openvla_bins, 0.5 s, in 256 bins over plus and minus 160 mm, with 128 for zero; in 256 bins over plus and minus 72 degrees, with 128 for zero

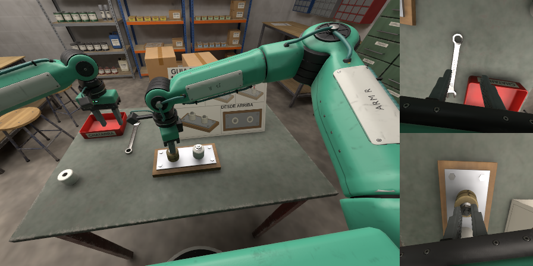R -100 51 523, 0 71 70, -34 -66 67, 16. L -331 -41 557, 0 71 71, -99 9 -9, 50. Base. Camera 493, 0 -71 -70

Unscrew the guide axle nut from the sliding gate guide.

129 128 128 128 55 57 0 128 128 128 128 128 128 115 128 128 128
